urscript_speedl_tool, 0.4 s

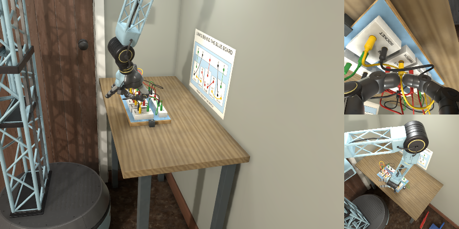R -124 531 1210, 17 89 43, -93 0 35, 3, tips 0 -15 158, 30 125 157, 0 11 160, -30 125 157. Camera 616, 4 44 90, 100 -8 0

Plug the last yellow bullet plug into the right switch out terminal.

speedl(in_tool([0.012, 0.001, 0.017, 0.00, 0.00, 0.00]), a=5)
rq_move(255)
set_thumb([0.000, -0.004, 0.001])
set_index([0.000, 0.000, 0.000])
set_middle([0.000, -0.016, 0.000])
set_ring([0.000, 0.000, 0.000])
